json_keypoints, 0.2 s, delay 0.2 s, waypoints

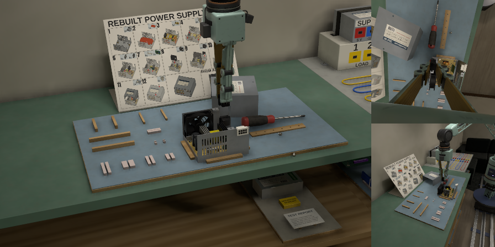R 1028 -31 144, -1 1 -100, -47 88 1, 21. Base. Camera 802 1435 816, 20 -86 -46, -98 -21 -3
{"arm": {"points": [1028.6, -32.0, 264.3, 1037.6, -49.4, 144.1, 1018.0, -12.9, 144.4]}, "base": [0.0, 0.0, 0.000]}

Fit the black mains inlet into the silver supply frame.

{"arm": {"points": [1028.4, -30.9, 259.2, 1037.1, -46.2, 139.1, 1019.2, -14.2, 139.3]}}
